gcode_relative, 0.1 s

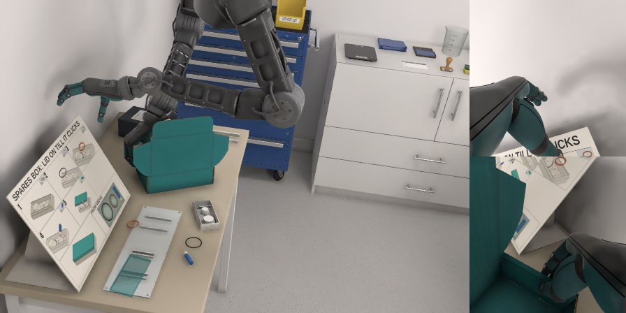R 243 19 57, -9 26 -96, 96 29 -1, 4, tips 17 35 124, 22 54 125, 5 53 125, -12 52 121. L 407 117 313, 53 -19 -83, -84 5 -55, 96, tips 15 12 123, 21 -106 124, 4 -106 125, -13 -107 122. Base. Camera 333 1517 1017, -22 -83 -52, -97 21 9

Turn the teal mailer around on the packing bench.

T1 G91 G1 X-6.7 Y-6.5 Z0.3 A-0.2 B0.0 C-3.7 S0.0
